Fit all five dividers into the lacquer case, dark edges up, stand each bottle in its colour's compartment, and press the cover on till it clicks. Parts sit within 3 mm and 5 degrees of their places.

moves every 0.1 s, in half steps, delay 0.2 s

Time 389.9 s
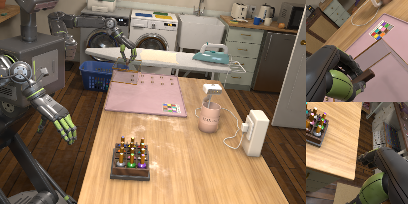C524 R434638485501600500597499476096t515488623i521606624m504606625r487607622l472604602e341608463 L477638701505600499403505524009t516464623i520440625m504440625r487441621l472443609e378598713

L513486394498528501500
L513492391498528501500
L511496393499528498500
L511498393499526498500e568508513
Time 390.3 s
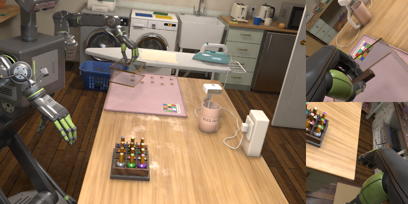C524 R434638485501600500597500476096t515488623i521606624m504606625r487607622l472604602e341608463 L480635677503600497410504544009t516464623i520440625m504440625r487441621l472443609e387597716

L511498393498522501500
L513498394498518501500
L511498393498516501500
L510498394497514499500t499484494
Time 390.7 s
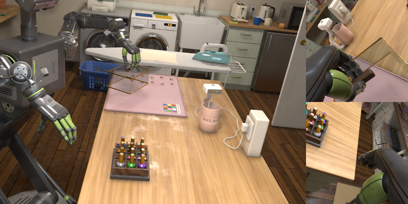C524 R434638485501600500597500476096t515488623i521606624m504606625r487607622l472604602e341608463 L483635654503600496419505559009t516464624i520440625m504440625r487441621l472443609e405598718

L510498394497510499500
L510498394499506498500
L511496393
L510496391e657588415
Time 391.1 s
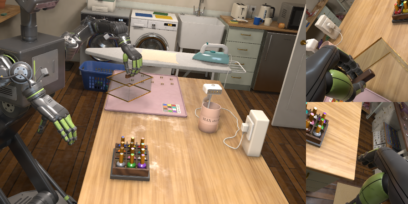C524 R434638485500600500597500476096t515488623i521606624m504606625r487607622l472604602e341608463 L485636630503600495424505565009t516464623i520440625m504440625r487441622l472443609e432607714

L511496393498496501500
L509496392498494501500
L507498393499492498500
L507498393499488498500
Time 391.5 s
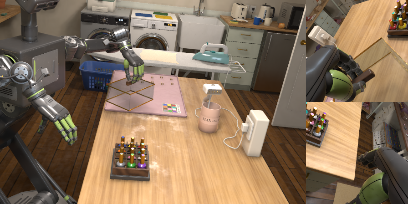C524 R434638485500600500597500476096t515488623i521606624m504606625r487607622l472604602e341608463 L488636606502600494422505563009t516464623i520440625m504440625r487441622l472443609e463623693

L507496393500484500500
L507496393500480500500
L508496395499478498500e542486380
L506496396497474499500e529462386
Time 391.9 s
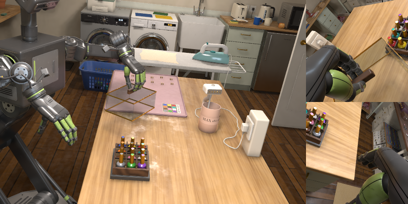C524 R434638485500600500597500476096t515488623i521606624m504606625r487607622l472604602e341607463 L490636582503600495415505553009t516464623i520440625m504440625r487441622l472443609e479625664

L506496396497472499500e520448394
L509498396497472499500e510448394
L509502396499470498500e498446394
L509502396499470498500e488454386
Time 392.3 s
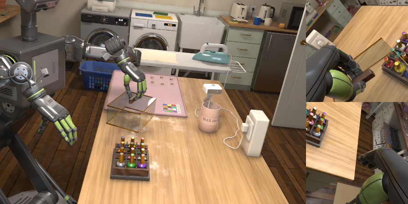C524 R434639484500600500597500476096t515488623i521606624m504606625r487607622l472604602e341608463 L493636558504600494406506534009t516464623i520440625m504440625r487441622l472443609e484615640

L510504398497472499500e479454394
L508512406498474501500e471452404
L508512421497478499500e468466414
L506514446497484499500
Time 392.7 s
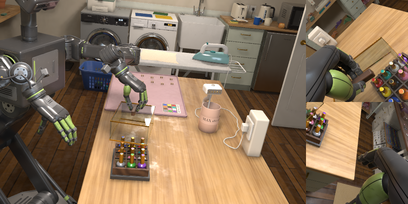C524 R434639484500600500597500476096t515488623i521606624m504606625r487607622l472604602e341608463 L495638535506600496401506513009t516464623i520440625m504440625r487441622l472443609e480604616

L503516475497492499500
L503510493t498484494m500506498r501501500
L501502502498500501500
hold
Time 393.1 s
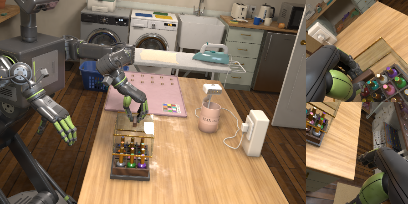C524 R434639484500600500597500476096t515488623i521606624m504606625r487607622l472604602e341608462 L496641527507600495400507505009t516464623i520440625m504440625r487441622l472443609e476604607

hold
hold
hold
L498496504
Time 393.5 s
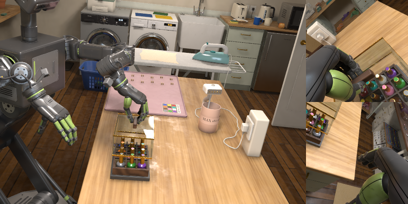C524 R434638485500600500597500476096t515488623i521606624m504606625r487607622l472604602e341608463 L496641527506600495400506505009t515464623i520440625m504440625r488440622l472443609e476604607

L495496508
hold
hold
hold
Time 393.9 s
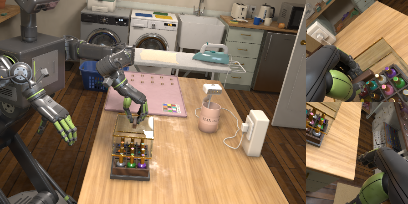C524 R434639484500600500597500476096t515488623i521606624m504606625r487607622l472604602e341608463 L496641527506600495400506505009t515464623i520440625m504440625r488440622l472443609e477604608

L499506503502496499500
L498516504503492501500
L498532504504494502500
L499544506503496501500
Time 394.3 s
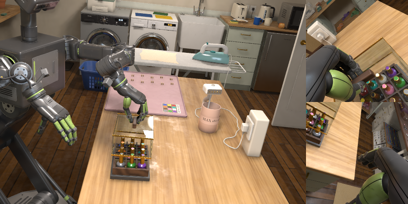C524 R434638484500600500597500476096t515488623i521606624m504606625r487607622l472604602e341608463 L496644527506600496400506502009t515464623i520440625m504440625r488440622l472443609e476605606

L500538504t500484494m500507497
L499526503
L498510504
hold
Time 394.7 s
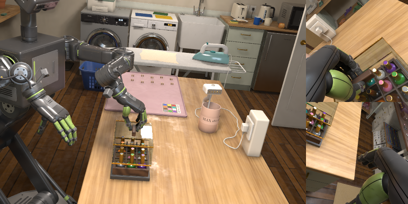C524 R434639484500600500597500476096t515488623i521606624m504606625r487607622l472604602e341608463 L496652528506600498400506500009t515464623i520440625m504440625r488440622l472443609e476610606

hold
L499496503
L499498503
L499504503501500502500
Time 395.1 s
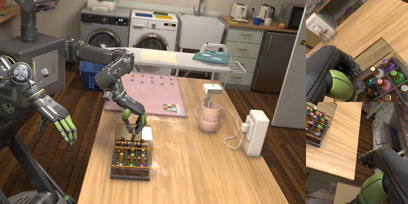C524 R434638484500600500597500476096t515488623i521606624m504606625r487607622l472604602e341608463 L496653528506600498400506501009t515464623i520440625m503441625r488441622l472443609e476610606

L498508501501502502500
L498512501
L498514504
L498518504
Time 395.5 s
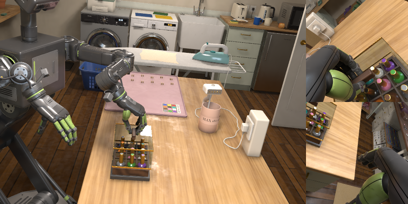C524 R434639484500600500597500476096t515488623i521606624m504606625r487607622l472604602e341608463 L496655528505600498400505501009t515464623i520440625m503441625r488441622l472443609e476612606

L499520503e501506497
L499510503
hold
L499496503
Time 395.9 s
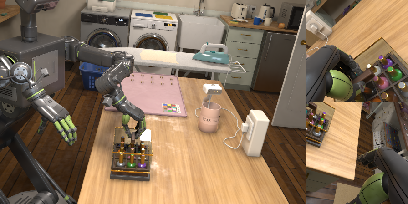C524 R434638484500600500597500476096t515488623i521606624m504606625r487607622l472604602e341607463 L496659528505600498400505501009t515464623i520440625m503441625r488441622l472443609e476613606

hold
L499498503
L498504504
L498512504
L499518503
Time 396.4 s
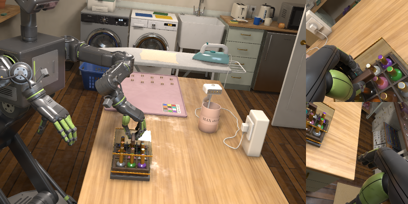C524 R434639484500600500597500476096t515488623i521606624m504606625r487607622l472604602e341608463 L496660528505600498400505501009t515464623i520440625m503441625r488441622l472443609e476614606

L499520503
L498520504
L499526506
L500532504
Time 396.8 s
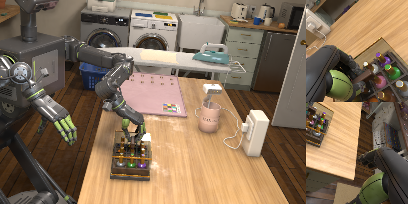C524 R434638485501600500597499476096t515488623i521606624m504606625r487607622l472604602e341607463 L496663528506600498400506502008t515464623i520440625m503441625r488441622l472443609e476616606

L500538504502500503500t502484494i500509497m501504498r500503499
hold
hold
L500530504
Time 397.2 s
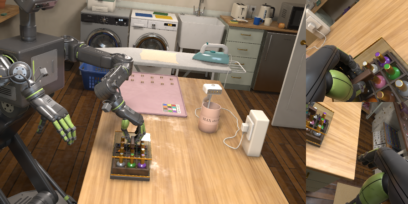C524 R433638485501600500597499476096t515488623i521606624m504606625r487607622l472604602e341607462 L496664528506600497400506502008t516464623i521440624m504441624r488441622l472443609e476617606

hold
L500528504
L500518504
L500508504
L500498504
L500490504
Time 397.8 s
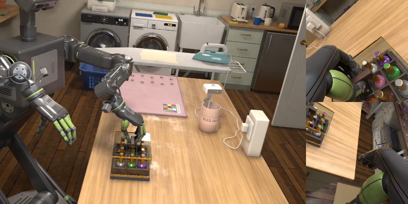C524 R434638485501600500597499476096t515488623i521606624m504606625r487607622l472604602e341607463 L495664528506600498400506502009t516464623i521440625m504441624r488441622l472443609e476617606

L500490504
hold
hold
Lt500491497i500504498m500502499r500501500
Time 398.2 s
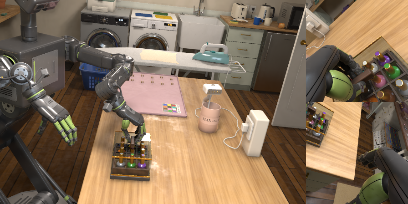C524 R434639484500600500597500476096t515488623i521606624m504606625r487607622l472604602e341607462 L496664528504600499400504502009t516465623i521440625m504441625r488442622l472443609e476616606

Lt499500500i500501500m500501500r500501500
Lt500502500i500498500m500498500r500498500l500498500
Lt500503500i500496500m500496500r500496500l500496500
hold
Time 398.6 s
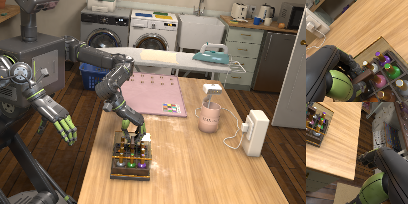C524 R434638484500600500597500476096t515488623i521606624m504606625r487607622l472604602e341607463 L496663528505600498400505502013t516467624i521439625m504440625r488441622l472442609e476616606

Li500499500
Lt500501500
Li500501500
L497494502t500513500i500488500m500488500r500490500l500487501
L497484502t499521501i500479501m500480501r500483500l500476500
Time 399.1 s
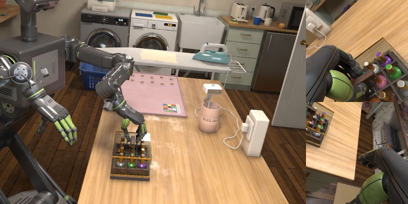C524 R434638484500600500597500476096t515488623i521606624m504606625r487607622l472604602e341607463 L496663528505600499400505501017t516469624i521437625m504437625r488437622l472439609e476616606

L497466502m500483501l501480500e501478497
L498448504t499512500m500489500r500488500l501487499e499466498
L494434509i500496500r500492499l500495499e500464504
L485422521t500502500e502458511
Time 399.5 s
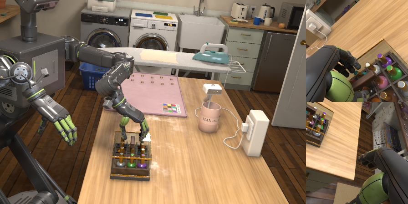C524 R434638484500600500597500476096t515488623i521606624m504606625r487607622l472604602e341607463 L496658528505600499400505502054t515488625i521418626m504419626r488422622l473417610e476611606

L473424536l500498500e505450523
L458438553e506434539
L454454561e503424546
L455468560e498432542
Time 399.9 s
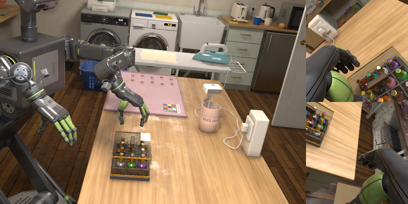C524 R434639484500600500597500476096t515488623i521606624m504606625r487607622l472604602e341608463 L491642533505600498400505502060t515491624i521416626m504416625r488415621l472413609e478600612

L464478547e495446532
L475488531e494462520
L486494519e495476510
L494496509e498492504
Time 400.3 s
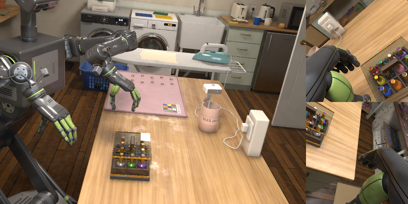C524 R434638485500600500597500476096t515488623i521606624m504606625r487607622l472604602e341608463 L483636544505600498400505502060t515491624i521416626m504416625r488415621l473413609e477588620

L498498504
hold
hold
hold
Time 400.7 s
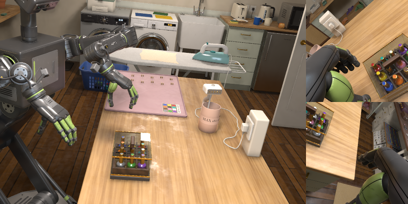C524 R434639484500600500597500476096t515488623i521606624m504606625r487607622l472604602e341608463 L481635545505600498400505502060t515491624i521416626m504416625r488415621l473413609e477587620

hold
hold
hold
hold
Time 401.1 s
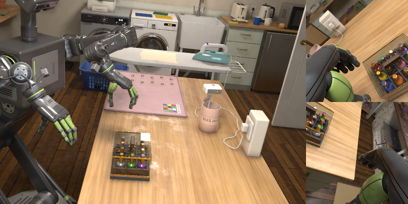C524 R434638484500600500597500476096t515488623i521606624m504606625r487607622l472604602e341608463 L481635545505600498400505502060t515491624i521416626m504416625r488415621l473413609e477587620

hold
hold
hold
hold
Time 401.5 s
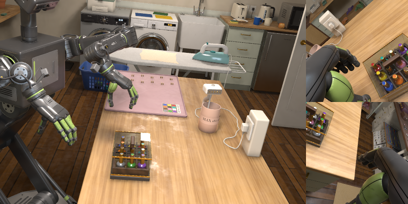C524 R434638484500600500597500476096t515488623i521606624m504606625r487607622l472604602e341608463 L481635545505600498400505502060t515491624i521416626m504416625r488415621l473413609e477587620

done
